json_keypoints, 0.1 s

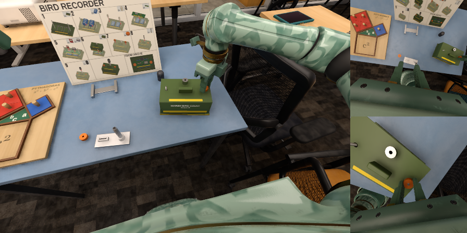R 507 -210 94, 0 2 -100, 60 -80 -1, 23. L 425 200 363, 34 -2 -94, -6 -100 0, 29. Base. Camera 171 -16 470, 53 -13 -84, -23 -97 0
{"right": {"points": [507.6, -211.7, 214.5, 494.4, -192.6, 94.8, 520.4, -227.2, 94.2]}, "left": {"points": [384.7, 202.9, 476.2, 424.0, 176.0, 363.4, 426.9, 224.5, 363.3]}, "base": [0.0, 0.0, 0.000]}

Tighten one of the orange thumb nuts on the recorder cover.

{"right": {"points": [508.0, -212.8, 209.0, 498.1, -197.0, 89.3, 515.5, -224.4, 88.7]}, "left": {"points": [385.7, 202.4, 476.0, 424.9, 175.6, 363.2, 427.8, 224.0, 363.1]}, "base": [-0.1, -0.1, 0.000]}
